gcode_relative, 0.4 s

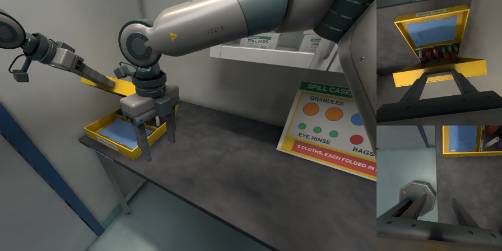R 454 66 178, 0 0 -100, 75 -66 0, 80. L 703 294 277, 62 -37 -69, 52 85 0, 80. Base. Head -2 36. Camera 144 -2 478, 81 -3 -59, -4 -100 0

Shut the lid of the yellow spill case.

T2 G91 G1 X-20.0 Y13.0 Z-29.6 A0.6 B1.0 C-0.4 S74.8
